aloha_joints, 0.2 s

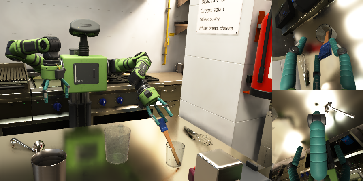R joints 120 35 -108 73 -67 97 -145, 542 -230 246, 0 0 -100, 0 -100 0, 102. L joints 108 15 -122 58 71 -60 -124, 751 202 182, 67 32 -67, 15 -94 -29, 62. Torso joints 698. Camera 1552 -298 538, -88 40 -24, 40 92 4
[1.878, 0.262, -2.128, 1.021, 1.233, -1.041, -2.159, 0.60, 2.086, 0.618, -1.877, 1.266, -1.177, 1.701, -2.532, 1.00, 0.698]

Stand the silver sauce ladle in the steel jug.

[1.895, 0.271, -2.127, 1.051, 1.232, -1.054, -2.148, 0.60, 2.088, 0.638, -1.879, 1.296, -1.184, 1.683, -2.506, 0.86, 0.698]
